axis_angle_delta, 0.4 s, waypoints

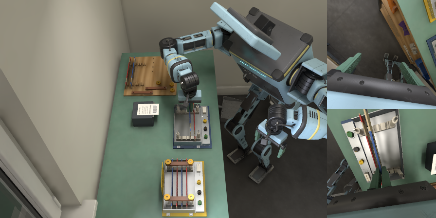R 483 -121 117, 0 -1 -100, 74 -67 1, 5. L 429 316 201, -1 0 -100, 0 -100 0, 110. Base. Camera 1242 714 1445, -38 -53 -76, -76 64 -7

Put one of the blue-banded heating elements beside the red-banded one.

right position: 0.0 0.0 -2.5; rotation: 0.82 -0.58 0.07 0.2; gripper: 0.0
left position: 0.0 0.0 0.0
base: 0.0 0.0 0.0
